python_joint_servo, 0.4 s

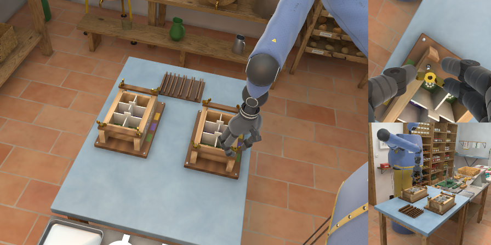R joints 109 41 -117 139 -71 -2 139, 506 -186 141, 0 0 -100, 71 70 0, 32, tips 0 -28 176, 15 24 177, -15 29 179. Torso joints 776. Base. Camera 413 602 1108, 24 -62 -75, -89 -45 9
arm.servo_j([1.897, 0.720, -2.043, 2.422, -1.232, -0.027, 2.433])
arm.gripper.move(0.032)
arm.move_thumb(0.000, -0.028, 0.176)
arm.move_index(0.015, 0.024, 0.177)
arm.move_middle(-0.015, 0.029, 0.179)
torso.move(0.776)
base.move(0.000, 0.000, 0.000)

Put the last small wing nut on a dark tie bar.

arm.servo_j([1.890, 0.721, -2.046, 2.419, -1.230, -0.035, 2.428])
arm.gripper.move(0.030)
arm.move_thumb(0.000, -0.026, 0.176)
arm.move_index(0.015, 0.026, 0.178)
arm.move_middle(-0.015, 0.024, 0.177)
